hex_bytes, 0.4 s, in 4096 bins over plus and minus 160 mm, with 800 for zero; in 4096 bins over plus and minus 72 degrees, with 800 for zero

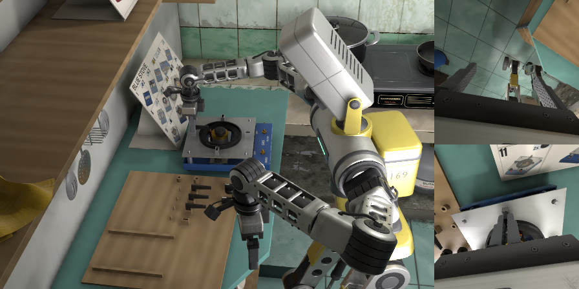R -144 1229 1710, 0 100 0, 11 0 99, 5. L 25 1017 947, 0 100 0, -11 0 99, 110. Base. Camera 1338, -3 61 79, 100 5 0

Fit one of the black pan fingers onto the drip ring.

7FF7FF7E3800800800D13800800800800800800000800800800
